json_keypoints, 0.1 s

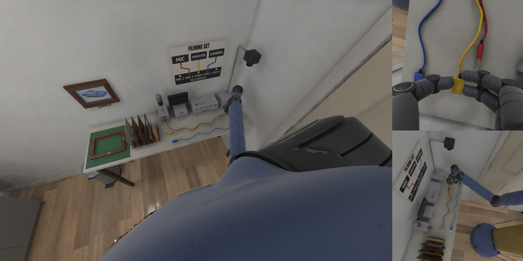R 624 -655 47, 0 0 -100, 100 4 0, 12, tips 0 -17 158, 15 16 159, -15 19 160. Base. Camera 117 -42 932, 48 -26 -84, -48 -87 0
{"arm": {"points": [623.9, -655.0, 167.2, 608.3, -656.1, 47.1, 640.5, -654.9, 47.3], "thumb": [0.0, -17.4, 157.6], "index": [15.2, 15.8, 159.0], "middle": [-15.2, 18.9, 159.6]}, "base": [0.0, 0.0, 0.000]}

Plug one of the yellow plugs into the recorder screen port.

{"arm": {"points": [637.3, -634.7, 179.5, 627.4, -638.0, 59.5, 647.0, -633.9, 59.5], "thumb": [0.0, -6.3, 151.5], "index": [15.2, 7.9, 155.5], "middle": [-15.2, 7.2, 154.3]}, "base": [0.0, -0.1, 0.000]}
